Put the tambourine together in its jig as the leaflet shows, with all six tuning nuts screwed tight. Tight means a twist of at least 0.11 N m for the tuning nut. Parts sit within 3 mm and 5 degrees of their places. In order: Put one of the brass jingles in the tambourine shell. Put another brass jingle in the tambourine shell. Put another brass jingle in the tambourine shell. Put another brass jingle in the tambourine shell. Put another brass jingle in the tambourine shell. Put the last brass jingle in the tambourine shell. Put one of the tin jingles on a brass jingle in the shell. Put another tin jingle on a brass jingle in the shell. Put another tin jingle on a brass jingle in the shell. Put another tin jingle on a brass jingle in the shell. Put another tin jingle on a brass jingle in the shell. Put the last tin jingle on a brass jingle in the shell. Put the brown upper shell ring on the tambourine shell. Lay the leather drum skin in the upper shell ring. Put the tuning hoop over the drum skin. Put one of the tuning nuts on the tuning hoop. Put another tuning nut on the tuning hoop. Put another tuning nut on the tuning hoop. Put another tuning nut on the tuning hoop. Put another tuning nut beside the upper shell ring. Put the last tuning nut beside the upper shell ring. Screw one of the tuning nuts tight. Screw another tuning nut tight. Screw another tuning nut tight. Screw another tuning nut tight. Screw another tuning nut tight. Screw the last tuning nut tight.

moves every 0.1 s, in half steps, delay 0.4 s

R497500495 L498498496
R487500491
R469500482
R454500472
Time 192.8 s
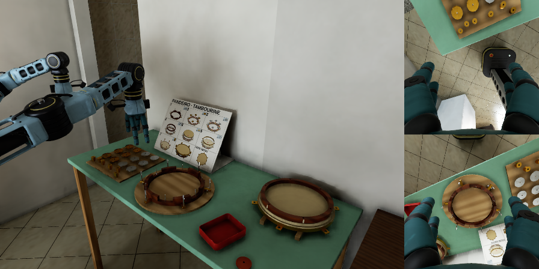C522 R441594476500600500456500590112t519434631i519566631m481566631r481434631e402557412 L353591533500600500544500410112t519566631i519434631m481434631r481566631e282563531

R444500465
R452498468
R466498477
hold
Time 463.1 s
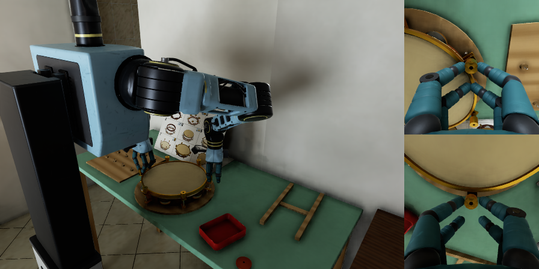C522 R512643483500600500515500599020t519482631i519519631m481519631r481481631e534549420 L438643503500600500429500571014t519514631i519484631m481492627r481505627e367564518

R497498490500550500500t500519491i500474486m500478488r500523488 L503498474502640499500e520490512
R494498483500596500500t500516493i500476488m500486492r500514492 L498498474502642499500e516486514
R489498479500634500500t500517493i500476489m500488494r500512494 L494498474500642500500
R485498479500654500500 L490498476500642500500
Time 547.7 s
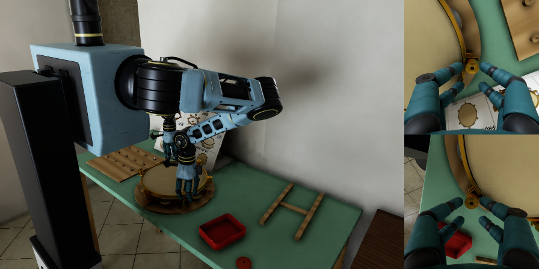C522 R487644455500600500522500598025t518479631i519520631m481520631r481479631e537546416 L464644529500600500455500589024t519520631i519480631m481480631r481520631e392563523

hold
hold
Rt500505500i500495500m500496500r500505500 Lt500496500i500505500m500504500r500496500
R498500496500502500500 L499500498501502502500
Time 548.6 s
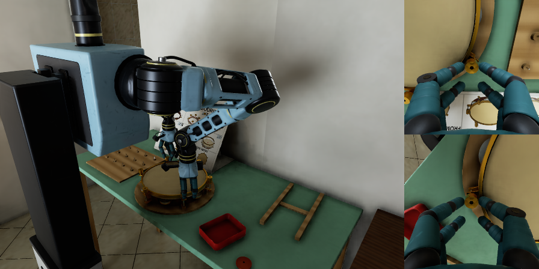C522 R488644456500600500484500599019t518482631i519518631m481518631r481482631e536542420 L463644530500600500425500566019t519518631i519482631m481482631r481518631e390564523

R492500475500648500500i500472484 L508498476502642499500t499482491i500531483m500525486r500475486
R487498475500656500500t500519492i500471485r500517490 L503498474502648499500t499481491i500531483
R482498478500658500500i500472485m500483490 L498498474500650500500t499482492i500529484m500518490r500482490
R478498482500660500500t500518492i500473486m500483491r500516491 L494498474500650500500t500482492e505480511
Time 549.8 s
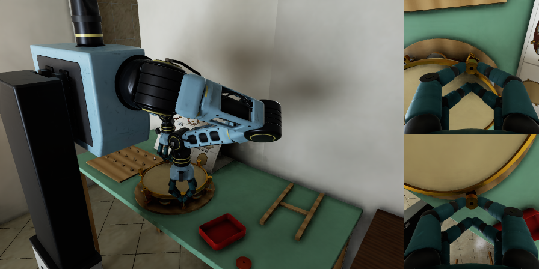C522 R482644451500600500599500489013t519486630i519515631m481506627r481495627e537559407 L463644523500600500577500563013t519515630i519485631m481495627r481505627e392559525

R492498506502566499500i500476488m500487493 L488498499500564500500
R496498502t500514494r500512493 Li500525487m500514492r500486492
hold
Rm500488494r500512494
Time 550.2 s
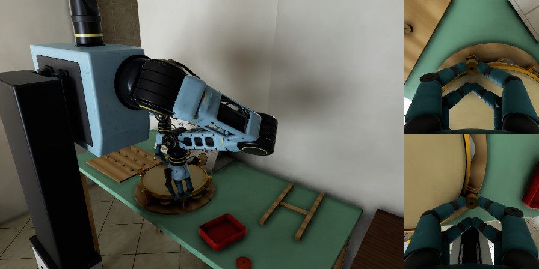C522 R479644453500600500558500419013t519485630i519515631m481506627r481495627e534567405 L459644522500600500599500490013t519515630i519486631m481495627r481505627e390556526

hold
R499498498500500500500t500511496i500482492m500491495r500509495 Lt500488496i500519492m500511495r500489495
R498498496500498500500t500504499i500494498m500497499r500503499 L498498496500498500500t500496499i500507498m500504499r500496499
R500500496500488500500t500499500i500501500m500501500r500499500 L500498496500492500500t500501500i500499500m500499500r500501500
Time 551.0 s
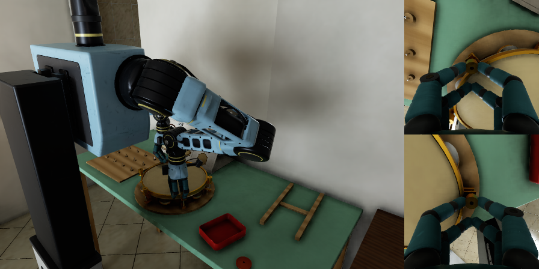C522 R478644454500600500533500406015t519485630i519516631m481507628r481495627e533569404 L458644522500600500593500463015t519516631i519485631m481494628r481506628e389555527

R515498486500390500500t500501500m500504501r500496501 L508500498502456499500t500499500m500494501r500506501
R510498493500434500500t500499500m500506502r500493502 L505500497t499500500i500499500m500492502r500508502
Rm500507503r500491503 Li500499500m500491502r500508502
R501500497m500507502 L501498497500496500500m500493502r500506502
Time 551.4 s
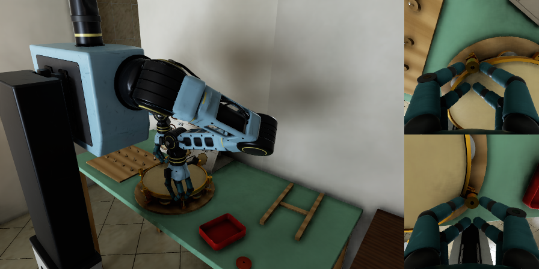C522 R479644452500600500573500432022t519481631i519520631m481510628r481491628e534566405 L459644522500600500598500483022t519520631i519481631m481490628r481510628e389556526

Rr500494502 Lr500504502
Lt500501500r500503501
Rt500504501i500495500m500496501r500504501 Lt500496501i500505500m500503501r500497501
Rm500496500r500504500 L498498496500502500500r500496500
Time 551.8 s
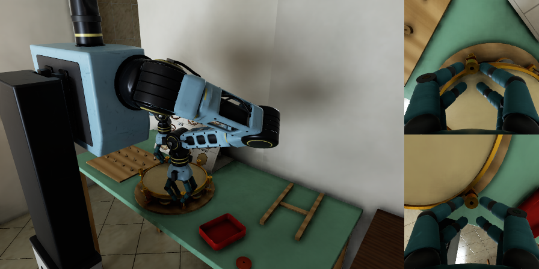C522 R481644451500600500593500464024t519480631i519520631m481516630r481484630e536561406 L460644522500600500600500498023t518520631i519480631m481483630r481517630e390557526

R498498496500502500500t500504500i500495500m500496500r500505500 Li500505500m500504500r500495500
Rt500501500i500498500m500499500r500502500 L498498496500504500500t500499500i500501500r500498500
R496498497500510500500t500508496i500487495m500488495r500512495 L496500497500510500500t500491496i500512495m500511496r500489496
R492500502500542500500t500515493i500477488m500478489r500522489 L493500499500538500500t500484493i500523489m500521490r500479490
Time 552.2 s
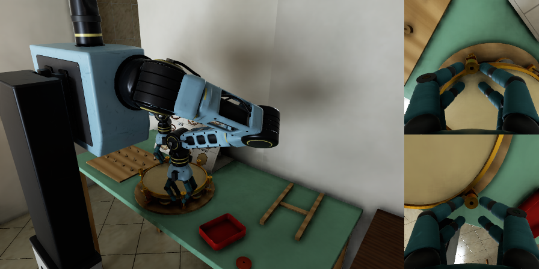C522 R481644451500600500594500465021t519481631i519518631m481518631r481482631e536561406 L460644522500600500600500498021t518519631i519482631m481481631r481519631e390557526

R487500505500580500500t500519491i500471485m500473486r500526486 L487498500500570500500t500481490i500528485m500525486r500475486e498486505
R484498508500610500500i500473486m500482490r500518490 L483498502500596500500t500483492i500527486m500518490r500483490e495480507
R484498513500624500500t500517493 L482498505500608500500t500483493i500527487m500515492r500485492
R488498515502630499500 L482498509502614499500t500483493i500528486m500516492r500484492
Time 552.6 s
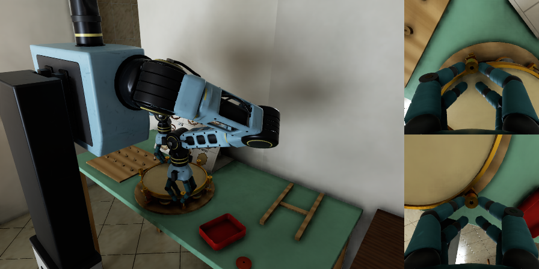C522 R481644451500600500592500462015t519484631i519516631m481511629r481489630e536561406 L459644522500600500600500494016t518516631i519484631m481488630r481512630e390557526

R490498516502632499500e479536490 L485498510502614499500t500482492m500516491r500484491
R494498519502634499500 L486498512500616500500
R496498518502628499500 L488498513500610500500
R497498513500594500500t500516493i500474487m500485492r500515492 L492498511500584500500t500483493i500526487m500515492r500485492
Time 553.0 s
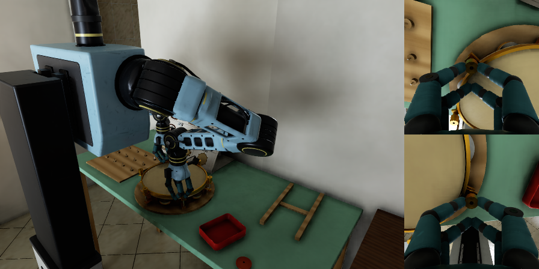C522 R479644453499600499559500419013t519485630i519515631m481505627r481495627e534566405 L457644523500600500586500449013t518515630i519485630m481494627r481505627e389555527

R499498507500556500500
Ri500475487 Lt499484493i500525487m500514492r500486492
R499498498 Li500525488m500514493
Rt501515494m500486492 Li501524488m500513493r500487493
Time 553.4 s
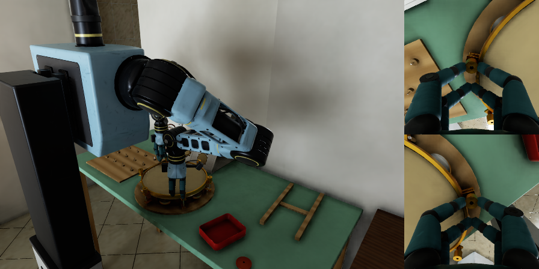C522 R478644456500600500494500400013t518485630i519515631m481505627r481495627e531572403 L455644525500600500543500410013t519515630i519485630m481494627r481505627e388553528

Lt499484494i501524488
R499498498500506500500 L499498498500506500500
R501498502499536498500 L498498501500530500500
R504498507499570498500 L496498506500556500500i501524489
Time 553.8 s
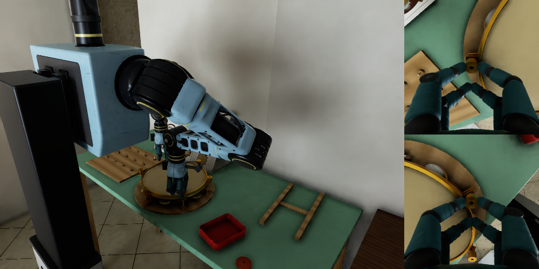C522 R478644457499600500478500402013t518485630i519515631m481506627r481495627e530574402 L455644525500600500529500404013t519515630i519485631m481494627r481505627e388552528

R505500511499594498500i499476488m500486493r500514493 L498498510500576500500t499485494i501523489m500512494r500488494
R508500512502604499500 L499498512502584499500i501523489m500511494r500489494
R509500509502600499500 L504498512502580499500t499487495i501521490m500511495r500490495
R512500505502594499500 L505498509500574500500t500488495i502520491m500509495r500491495
R513500500500580500500t501514494i499480490m500487493r500513493 L507498505500564500500t500489496i502518492m500509496r500492496
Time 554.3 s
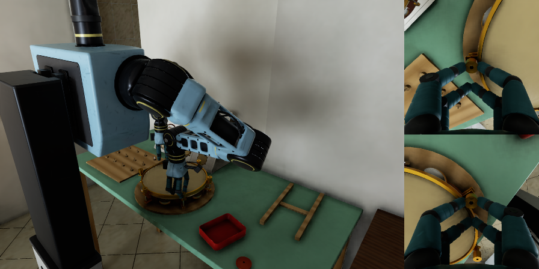C522 R478644457500600500465500406014t518485630i519515631m481506627r481495627e529575402 L455644526500600500518500402014t520515631i519485631m481494627r481505627e388552528

R512500496500566500500i499481491m500488494r500512494 L508496503500554500500i502517493m500508496e513492503
R510500493500544500500t501514495i499482491m500489494 L511496499502536499500t500492497i502515494m500507497r500493497
Rt501513495i499483492r500511494 Lt500493497i502513494m500506497r500495497
Ri499485493m500489495 L509496491t500494498i502511495m500505498r500496498
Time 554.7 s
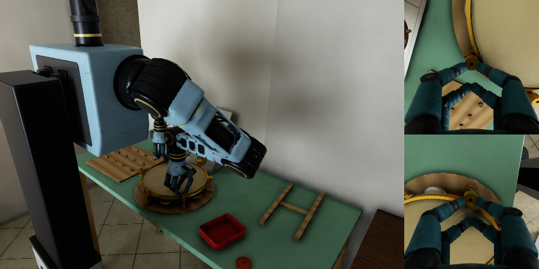C522 R479644460500600500423500436012t518485630i519512630m481506627r481495628e526579400 L454644528500600500477500403010t518513630i519487630m481494627r481505627e388551528

Rt501512495i499486493m500490495r500510494 Lt500495498i502510496m500504498r500497498
Rt501511496i498487494m500491496r500509495 Li502510496m500503499r500497499
Ri498487494 Li502510496
R502498495500500500500i498488494m500492496r500508496 L502496495i502510496
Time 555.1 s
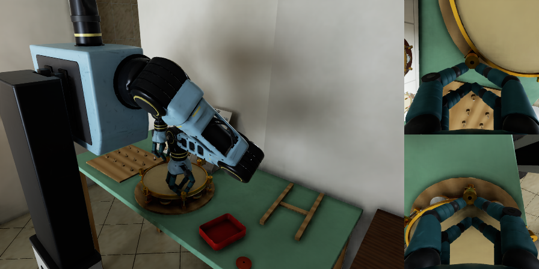C522 R480644462500600501408500460009t518485630i519511629m481506627r481495628e525581398 L454644530500600500455500411007t518512630i519488630m481494628r481506628e389550529

Rt502511496i498488495 Li502510496
Ri498488495 Li502510496
Ri498488495 Li502510496
Rt501509496i498489495m500493496r500507496 Lt500495499i501509497
Rt500503499i499495498m500497499r500503499 Lt500498499i501504498m500501499r500499499
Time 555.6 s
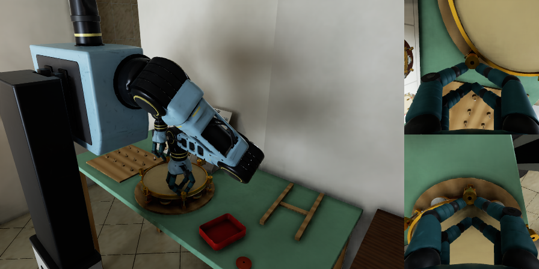C522 R480644461500600501408500462009t517485630i519511629m481506628r481494628e525581398 L454644530500600500454500411008t518513630i519488630m481493628r481507628e389550529

R502500490t500499500i500501500m500501500r500499500 Lt500501500i500499500m500499500r500501500
Rt500497500i500503500m500503500r500497500 Lt500503500i500497500m500497500r500503500
Rt500495500i500505500m500505500r500496500 Lt500505500i500495500m500495500r500505500
Rr500496500 Lt500507500i500494500m500491501r500509501
Lt501506500i500494500m500491502r500509502
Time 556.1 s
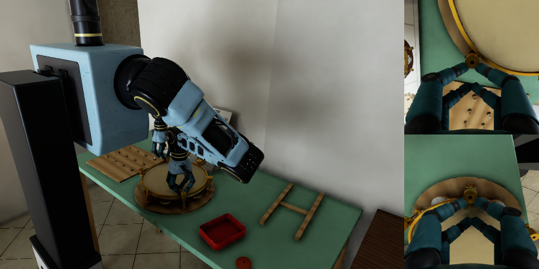C522 R480644462500600501408500462009t518486630i519511630m481506628r481494628e524581398 L454644530500600500454500411008t518512630i519488630m481493628r481507628e389549529

Rt500500499i500501500 Lt501503501i500496501m500492503r500508503
Rt501500500i500502500m500505501r500495501 Li500498501m500494502r500506502
Ri500503501m500507502r500493502
Ri500503501m500507502r500492502
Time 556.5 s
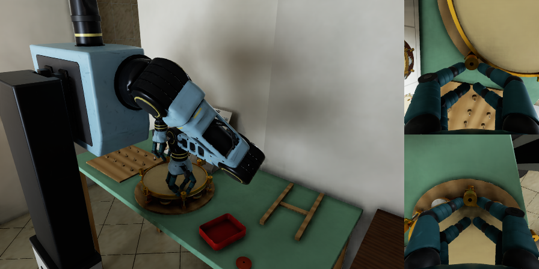C522 R480644461500600501408500462019t517481631i519516630m481510628r481491628e524581398 L455644530500600500454500411018t518517630i519483630m481489628r481511628e389550529

Ri500503501m500506502r500494502
hold
Rt500499500r500498501
Rr500498501
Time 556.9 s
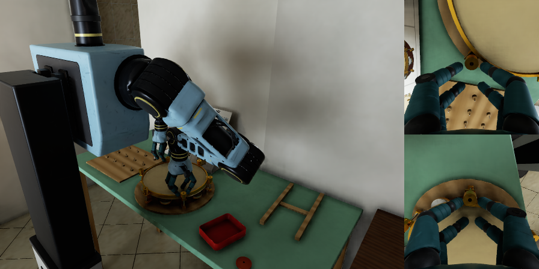C522 R480644461500600501408500462021t518480630i519517630m481514629r481486629e524581398 L455644530500600500454500411025t519521631i519479631m481481631r481519631e389550529

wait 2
R506500490 L509498491
R510500484497500499500 L516498487
R510500484 L516498487
hold
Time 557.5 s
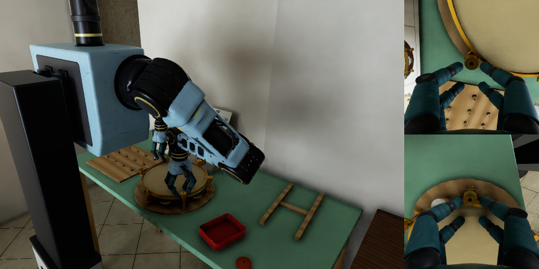C522 R480644461500600501408500462025t518479631i519520631m481520631r481480631e524581398 L455644530500600500454500411025t519520631i519479631m481480631r481520631e389550529

hold
hold
L499500498497500499500
hold
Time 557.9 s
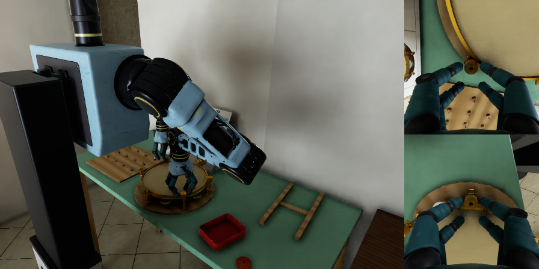C522 R481644459500600500408500462025t518479631i519520631m481520631r481480631e525581397 L457644528500600500454500411025t519520631i519479631m481480631r481520631e390550529

hold
L501498497500500500500
Rt500504500i500496500m500496500r500506499 L499498498t500495500i500506500m500504501r500496501
R498500501500502500500r500506499 L497498499503502501500
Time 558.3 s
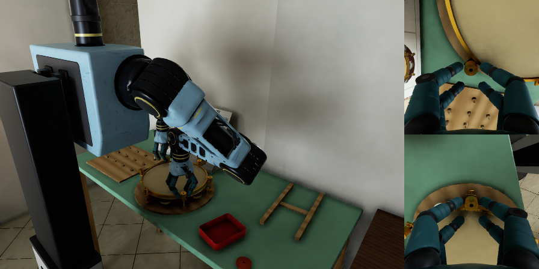C522 R482644459500600500408500462025t518479631i519520631m481520631r481480631e525580397 L457644528500600500454500411025t519520631i519479631m481480631r481520631e391550529

R497498504i500496501r500505500 L495498503t500495500m500504500r500496500
R497498504500504500500t500504500i500496500m500496500r500504500 L495498503503504501500t500499499i500502499m500501499r500499499
R499498503500506500500t500499500i500498500m500499500r500501500 L495498503502506499500t500495498i500509497m500508497r500492497
R501500502502512499500t500507498i500488495m500490496r500511496 L496498502502512499500t500489495i500517492m500516493r500484493
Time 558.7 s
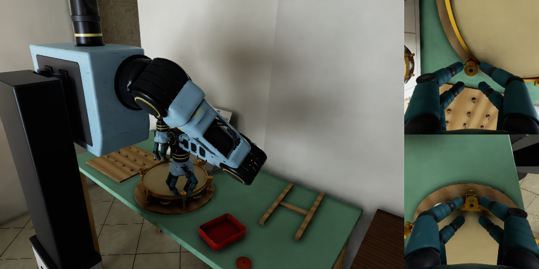C522 R482644459500600500408500462022t518481631i519519631m481519631r481481631e525580397 L457644528500600499454499411021t519518631i519481631m481481631r481519631e391550529

R501500502502518499500t500514494i500477489m500479490r500521490 L499498503500518500500t500484493i500525488m500523489r500477489
R502500499502518499500t500520491i500470483m500472485r500528484 L501498502500516500500t500483492i500526486m500520489r500480489
R502498499500512500500m500479488r500521487 L500498500500512500500i500526487m500515492r500485492
Rt500519491i500471484 Lt499483493i500527487m500515492r500485492
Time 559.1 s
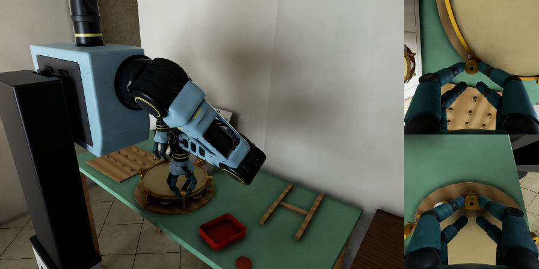C522 R482644460500600499407500464018t518483631i519517632m481515631r481486631e525581397 L456644529500600500452500412016t519516631i519483631m481486630r481514630e390550529

R499498498t501519492m500482490r500518489 Lt499482492i500528486m500517491r500483491
Rt501518492i500471485
Rm500483490
Li500527486m500516491r500484491
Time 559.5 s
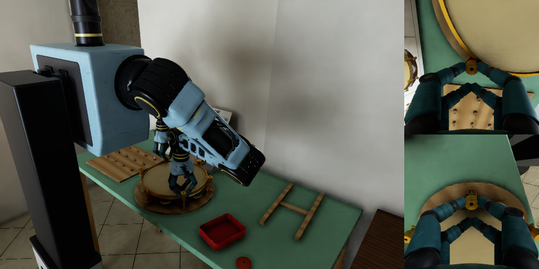C522 R482644460500600500404500471014t518485630i519515630m481506627r481495627e524581397 L456644529500600500445500416014t519515630i519485631m481495627r481505627e391550529

hold
Ri500472485r500517490 Lt500483493i500526487m500515492r500485492
hold
R499496498t500517493m500483491
hold
Lt499484493i500525488m500514492r500486492
Lt499485494m500513493r500487493
Ri500473486m500484491r500516491 Li500524489
hold
Rt501516493i500474487m500485491 L500498500500514500500
L502498504500538500500
L504498504500556500500
L504498504500562500500
L503498505500550500500i501522490m500512494r500488494
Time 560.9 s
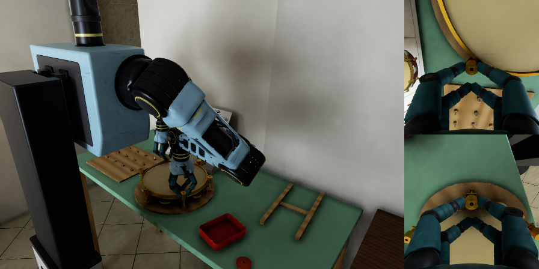C522 R482644460500600500404500471014t518485630i519515631m481505627r481495627e524581397 L456644529500600501445500417014t519515630i519484631m481495627r481505627e390550529

L500498504500532500500t499486495i501521490m500511494r500489494
Lt499487495i501521490
L497498504502508499500i501520491m500510495r500490495
Lt499488495i501520491
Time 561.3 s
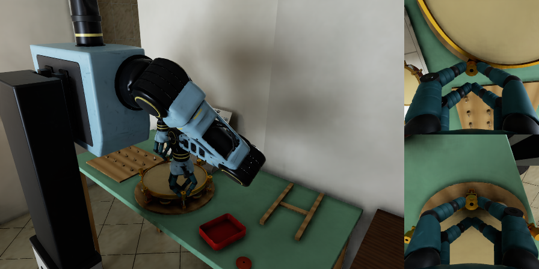C522 R482644460500600500404500472014t519485630i519515631m481505627r481495627e524581397 L457644530500600500425500434012t519514630i519485631m481495627r481505627e391550529

Li501519491m500509495r500491495
Li501518492
R500498500499514498500 Lt499489495i501518492m500508496r500492496
R504498500499538498500
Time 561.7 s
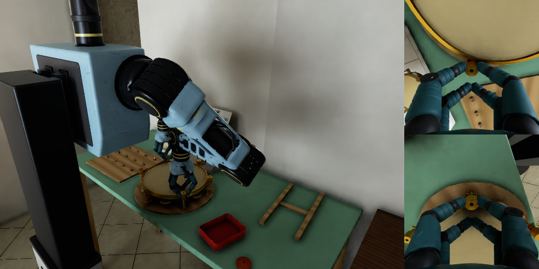C522 R482644460500600500404500472014t519485630i519515631m481505627r481495627e524581397 L458644530500600500419500441013t520514630i519485631m481494627r481506627e392549529

R506498499500556500500
R507498501500562500500 Lt499488495i501519491m500509495r500491495
R505498502500552500500 Lt499487495i501520491m500511495r500489495
Rt499514494i500475487m500486492r500515491 Li501521490m500511494r500489494
Rr500515492 Li502521490
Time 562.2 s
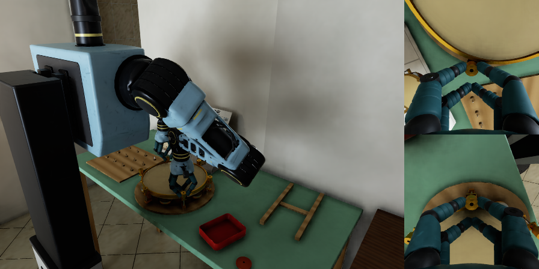C522 R482644460500600500403500477014t519485630i519515631m481505627r481495627e524582397 L458644530500600500419500442013t520515630i519485631m481494627r481506627e392549529

Ri500476488 Li502520491
Rt500513495 Li502520491
Li502520491m500510495r500490495
Li502520491
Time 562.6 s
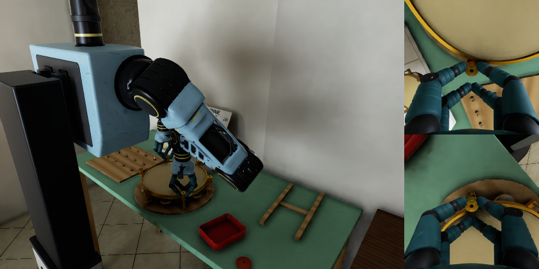C522 R483644459500600499400500505012t519486629i519514631m481505627r481495627e522584395 L458644530500600501419501442013t520514630i519485631m481494628r481506628e392549529

R498500501500500500500 L498500501500500500500i502520491
Li502520491
Li502520491
Li502520491
R498500501 L498500501i502520491
Li502520491
Lt498488495i503520491
Li503520491
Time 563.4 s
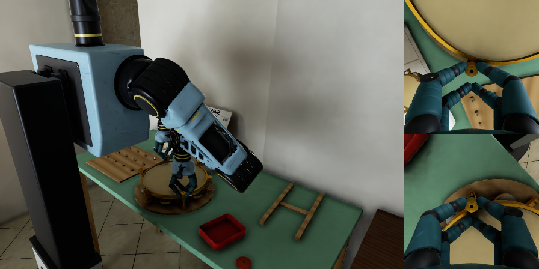C522 R483644459500600499400500507012t518486630i519514631m481505627r481495628e522584394 L458644530500600501419500441012t519514630i519486631m481494627r481506627e392549529

Rt500509496i500483492m500491495r500510494 Lt499491496i502514494m500507496r500493496
R498496505t500503499i500495498m500497499r500503499 L495498503t500497499i501504499m500502499r500498499
R499496507502502499500t500499500i500501500m500501500r500499500 L496498504t501501500i500499500m500499500r500501500
R499496507t500497500i500503500m500503500r500497500 L496496504t500503500i500497500m500497500r500503500
Rt500495500i500505500m500507500r500493500 Lt500505500i500495500m500493501r500507501
Rt500489501i500510500m500514502r500486502 Lt499511500i500490500m500486502r500514502
Rt500488501i500510500m500515503r500485503 Lt499511501m500485503r500515503
Rt500494501i500506500m500512503r500487503 Lt499506501i500494500m500488502r500512502
Rm500508502 Li500498500m500492502r500508502
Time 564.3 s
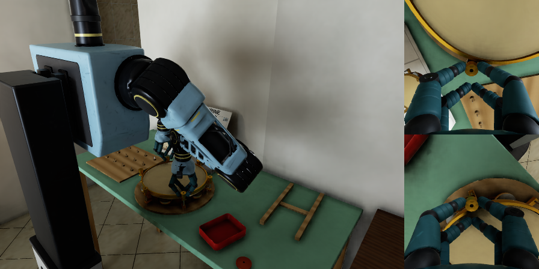C522 R483644460500600499400500508017t518484630i519517631m481507628r481493628e522584395 L458644530500600501419500442017t520516630i519483631m481493628r481507628e392549529

Lt500499500m500496501
R499494498r500498500 L499496498t500499500
R499478503 L496480502
R500456504502500499500r500499500 L493456504m500499500r500501500
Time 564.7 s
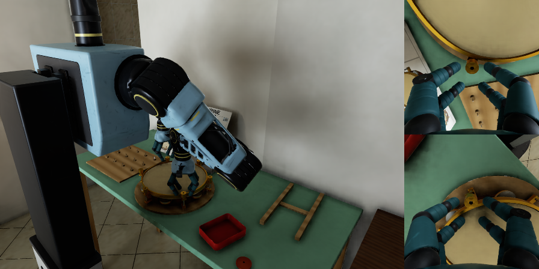C522 R483644461500600499400500508037t518473631i519526631m481521630r481479630e522584395 L457644531500600501419500442036t519527631i519475631m481479630r481521630e392549529

R504428500 L484426499
R510404493 L473402496498500501500
R519384484 L457382490
R524372477e551446508 L446372487
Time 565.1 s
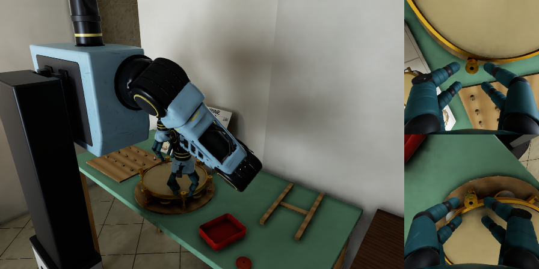C522 R483643461500600499400500508036t518474631i519526631m481525631r481475631e522584395 L457643531500600501419501442035t519526631i519474631m481475631r481525631e391549529

R528372475e563428513 L439372486
R527384473e564418515 L444384486
R519420479e546438511 L459420489
hold
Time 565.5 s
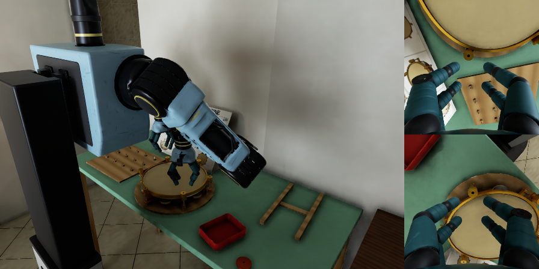C522 R484630460500600500400500508036t518474631i519526631m481525631r481475631e525581395 L454630531501600500419501442035t519526631i519474631m481475631r481526631e384543530

R504482494 L491482496
hold
hold
hold
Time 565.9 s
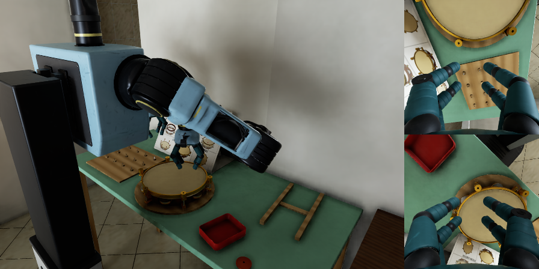C522 R488612457501600501400501508036t518474631i519526631m481525631r481475631e534571397 L446612529501600500419501442035t519526631i519474631m481475631r481526631e372536528

hold
hold
hold
R501500497
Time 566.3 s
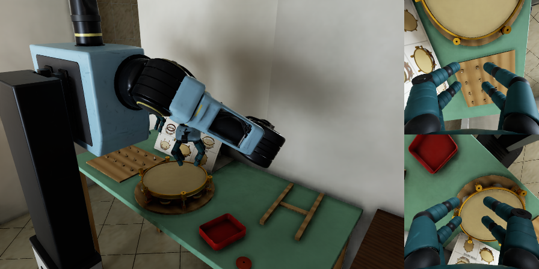C522 R489610456500600500400500508036t518474631i519526631m481525631r481475631e535569397 L445610529500600500419500442035t519526631i519474631m481475631r481526631e371535528

hold
hold
hold
hold
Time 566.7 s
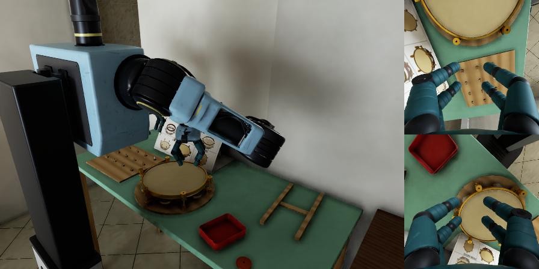C522 R489610456500600500400500508036t518474631i519526631m481525631r481475631e535569397 L445610529500600500419500442035t519526631i519474631m481475631r481526631e371535528

hold
hold
hold
hold
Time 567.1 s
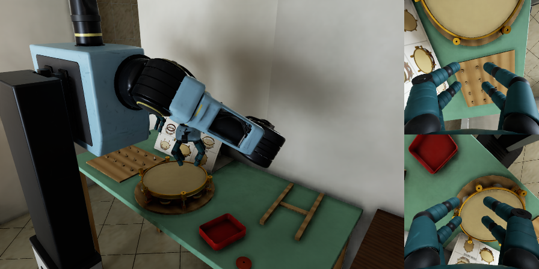C522 R489610456500600500400500508036t518474631i519526631m481525631r481475631e535569397 L445610529500600500419500442035t519526631i519474631m481475631r481526631e371535528

done
